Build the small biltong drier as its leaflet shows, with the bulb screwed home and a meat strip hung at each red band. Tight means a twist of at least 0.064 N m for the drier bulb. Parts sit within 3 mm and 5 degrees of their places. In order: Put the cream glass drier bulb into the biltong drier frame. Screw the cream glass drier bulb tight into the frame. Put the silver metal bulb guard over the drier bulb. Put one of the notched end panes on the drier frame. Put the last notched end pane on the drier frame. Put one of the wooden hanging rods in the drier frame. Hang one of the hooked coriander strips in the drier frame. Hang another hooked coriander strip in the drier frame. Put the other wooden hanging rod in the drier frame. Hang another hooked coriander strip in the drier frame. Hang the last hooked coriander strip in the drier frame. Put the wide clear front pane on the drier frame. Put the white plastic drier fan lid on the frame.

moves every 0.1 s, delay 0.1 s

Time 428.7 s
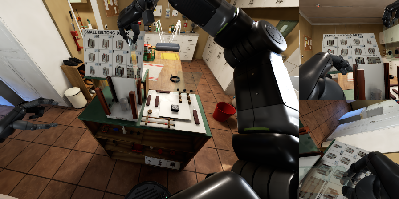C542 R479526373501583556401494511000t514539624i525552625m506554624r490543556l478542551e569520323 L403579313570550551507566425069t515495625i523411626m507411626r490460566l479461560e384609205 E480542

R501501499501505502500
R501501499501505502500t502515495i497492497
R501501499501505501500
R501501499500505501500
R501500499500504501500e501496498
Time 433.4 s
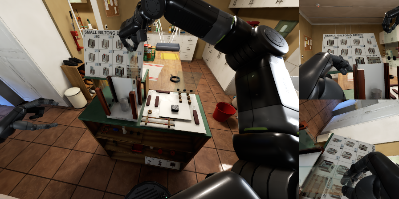C542 R479536372504581559403489521000t515539624i524552625m507554625r490543556l478542551e573524323 L403579313570550551507566425069t515495625i523411626m507411626r490460566l479461560e384609205 E480542

R501521492503500500500e508505499
R500527493503500500500
R501534495
R501542497
R502547499
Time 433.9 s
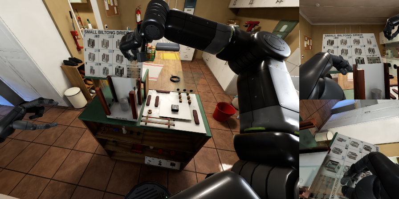C542 R479548370504578563403489520000t515539624i524552625m507554625r490543556l478542551e576529324 L403578313570550551507566425069t515495625i523411626m507411626r490460566l479461560e384609205 E480542

R502549500
R501548499e505519504
R501547499
R501544499
R502540499
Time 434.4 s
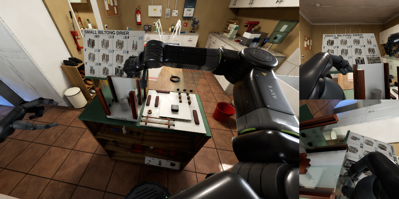C542 R479571370504578563403489520000t515539624i524552625m507554625r490543556l478542551e578539326 L403579313570550551507566425069t515495625i523411626m507411626r490460566l479461560e384609205 E480542

R501530499
R501521499
R501515499
R501512498
R501506499
